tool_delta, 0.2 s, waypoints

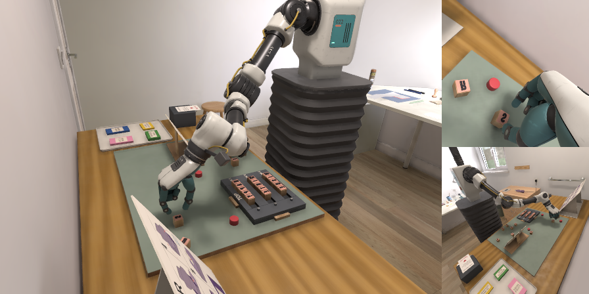R -105 464 594, 0 100 1, -91 0 -41, 16, tips 15 25 124, 15 69 125, 7 43 74, -10 41 65, -22 39 59. Base. Camera 534, 1 44 90, 100 -2 0

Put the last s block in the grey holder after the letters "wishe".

R501500520500501500499t500501500i500499500m499500499r500500500l500500500 B500500500
